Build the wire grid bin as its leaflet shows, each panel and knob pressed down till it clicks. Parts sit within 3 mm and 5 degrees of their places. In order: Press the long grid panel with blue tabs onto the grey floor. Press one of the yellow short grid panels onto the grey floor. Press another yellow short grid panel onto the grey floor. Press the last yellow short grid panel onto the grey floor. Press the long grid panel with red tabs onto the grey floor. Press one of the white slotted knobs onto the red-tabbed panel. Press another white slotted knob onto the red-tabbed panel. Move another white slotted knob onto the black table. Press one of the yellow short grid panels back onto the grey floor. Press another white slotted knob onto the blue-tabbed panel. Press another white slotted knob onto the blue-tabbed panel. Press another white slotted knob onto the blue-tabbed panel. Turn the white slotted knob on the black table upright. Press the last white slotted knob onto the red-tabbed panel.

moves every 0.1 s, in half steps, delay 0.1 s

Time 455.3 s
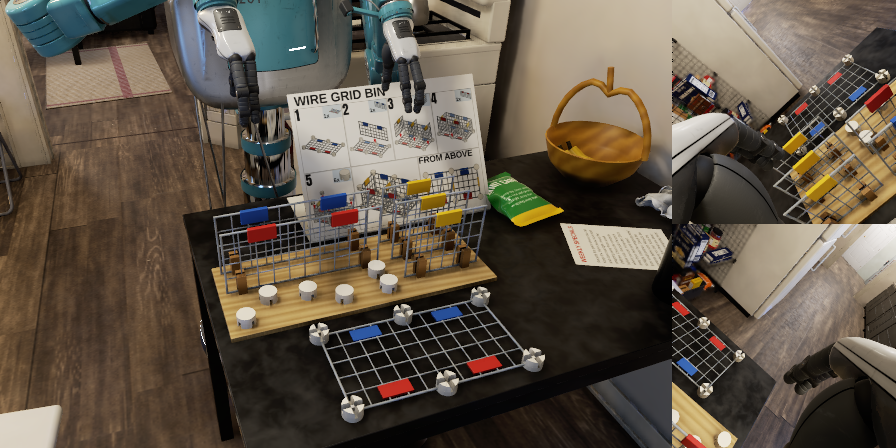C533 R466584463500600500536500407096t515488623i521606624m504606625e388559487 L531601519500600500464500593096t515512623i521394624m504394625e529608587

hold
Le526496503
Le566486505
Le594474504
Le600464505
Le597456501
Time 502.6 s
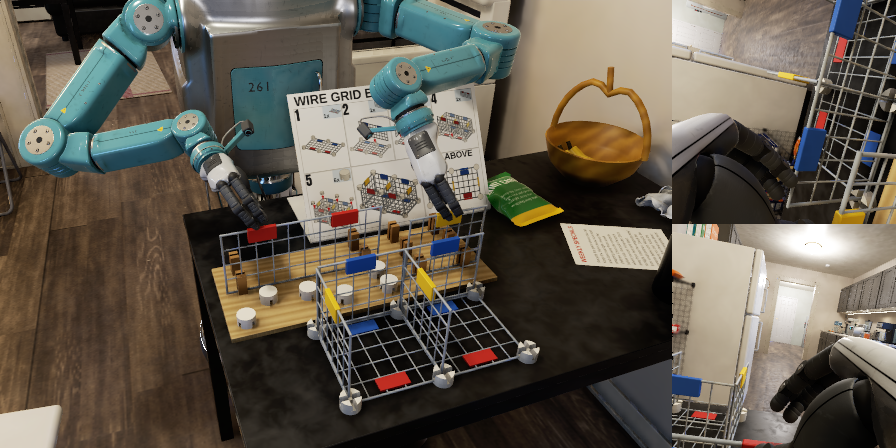C533 R471632457563569464500454411030t515524624i521569625m504570625e368622500 L550629465549587509487497599030t516476624i521431625m504431625e577583535

L509514527503466499500
L507514522503474499500
L506510513502484501500
L504506506
hold
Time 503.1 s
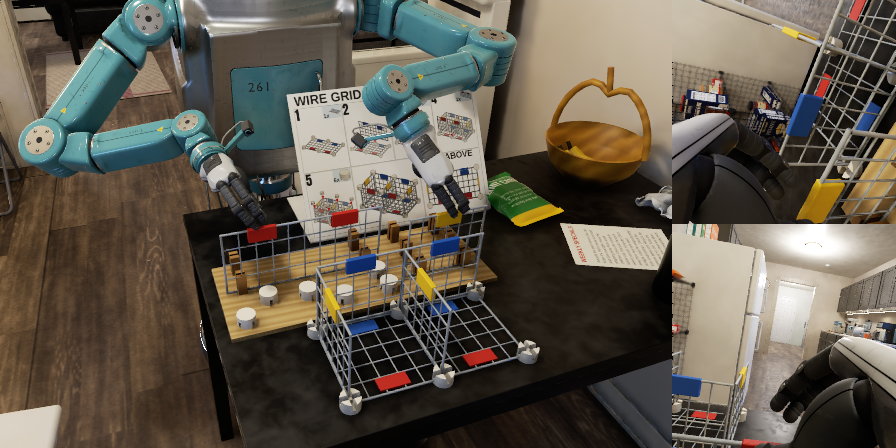C533 R471632457563569464500454411030t515524624i521569625m504570625e368622500 L552632471545587521464497593030t516476624i521431625m504431625e575586534

L500500500501500498500
L500500500
hold
L500502500498502499500t500498500i500503500m501503500
L500508500492504497500t500496500i500505500m501504500
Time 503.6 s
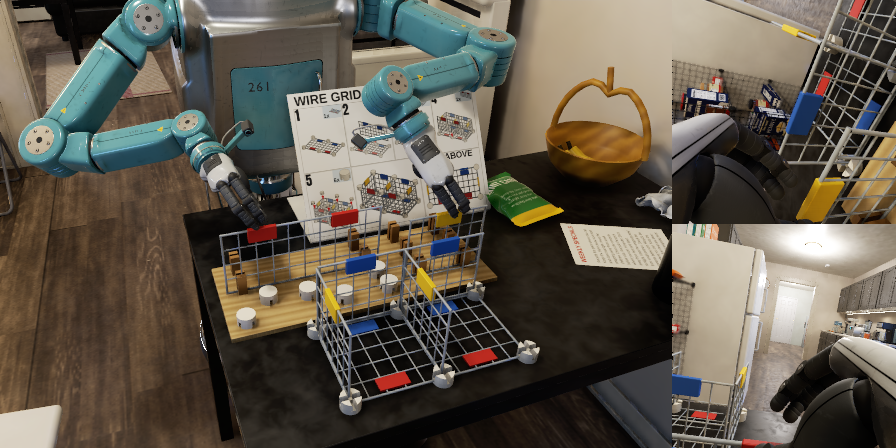C533 R471632457563569464500454411030t515524624i521569625m504570625e368622500 L552632471546586521464497593030t516476624i521431625m504431625e575586534

L499516502488506498500m500504500e510506512
L499522502486508497500i500505500m500504500e510506512
L499524502487508495500t499497500i500505500m500504500
L497524501i500505500m500504500
L497520501t500497500i500505500m500504500
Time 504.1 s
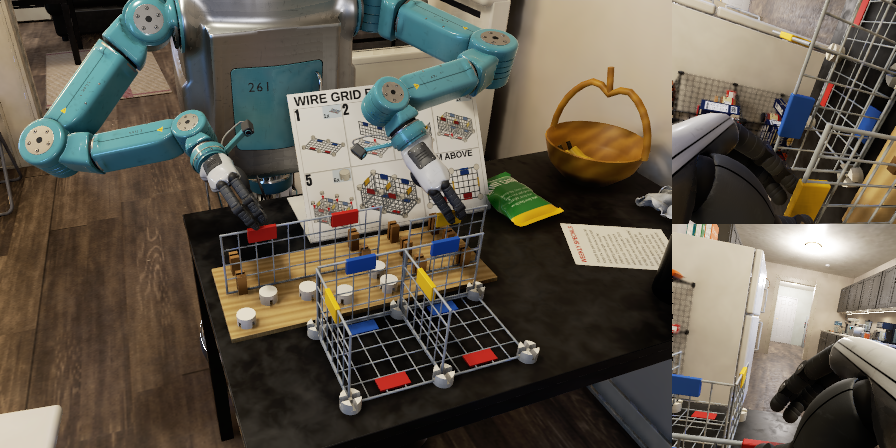C533 R471632457563569464500454411030t515524624i521569625m504570625e368622500 L552637471550586509470507595019t515471624i521438625m504438625e577588536

Lt500497500i500505500m500504500
L500504500i500505500m500504500
Lt500497501i500506500m500504501
Lt500497501i500506500m500505501
Lt500496500m500505500
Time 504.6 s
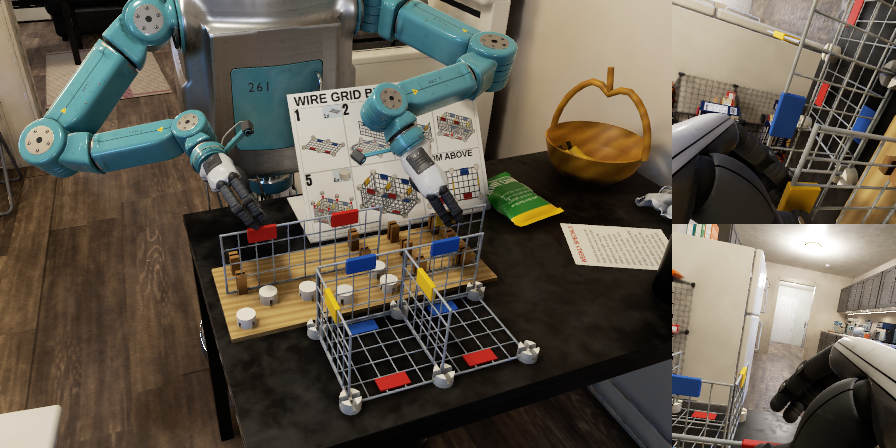C533 R471632457563569464500454411030t515524624i521569625m504570625e368622500 L552639471550586509470507595008t515468624i521446626m504443626e576589536

Lt500498499m500501499
Lt502481493i499513494m500505496
Lt504466484i498523488m501510494
Lt506458477i497528483m501513493
hold
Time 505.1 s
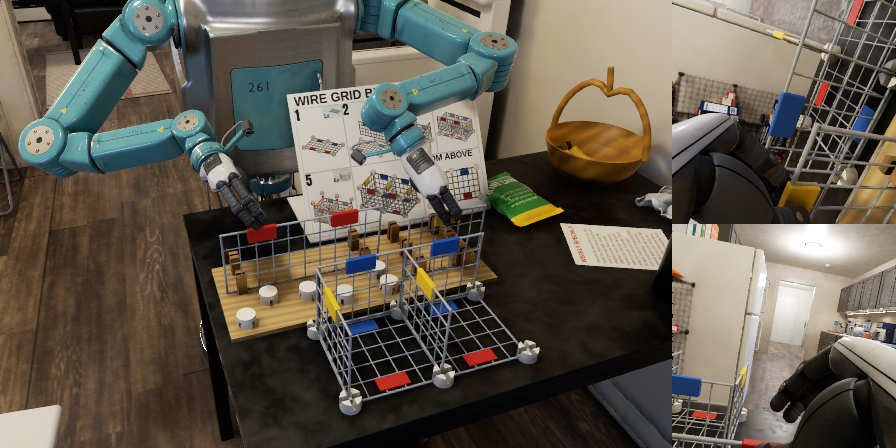C533 R471632457563569464500454411030t515524624i521569625m504570625e368622500 L552639471550586509470507595002t515465624i521448626m505447624e576590536

Lt507460477i497529483m499513493
Lt507460478
Lt506460478
hold
hold
Lt505460478
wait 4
L500476500
L500450500
